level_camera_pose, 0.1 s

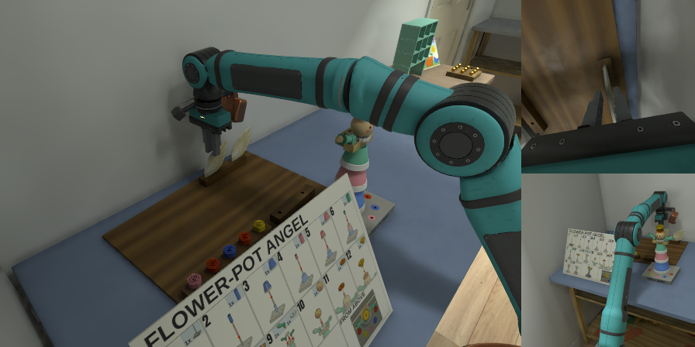R -128 480 783, 0 100 0, -77 0 63, 19. Base. Camera 586, 0 58 81, 100 -1 0
R468620446500600500423500563019 B500500500

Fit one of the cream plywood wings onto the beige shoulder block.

R468626446500600500423500563019
